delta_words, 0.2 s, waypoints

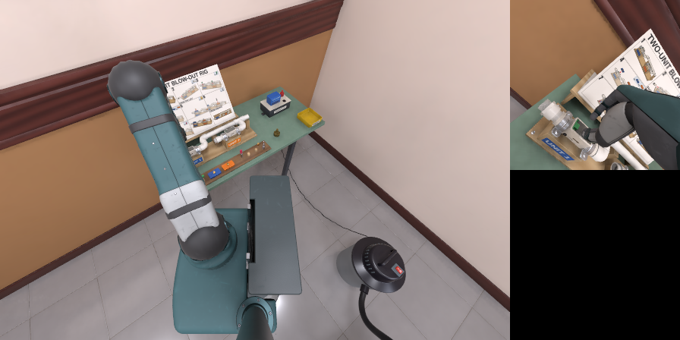R -369 738 599, 7 99 10, -56 -4 83, 10, tips 15 29 124, 16 64 126, 6 43 74. Base. Head -90 58. Camera 913, 0 85 53, 100 0 0

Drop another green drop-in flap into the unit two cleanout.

R right 26 down 11 near 30 tipright 1 open 2t500498500i500502500m500500499 B500500500
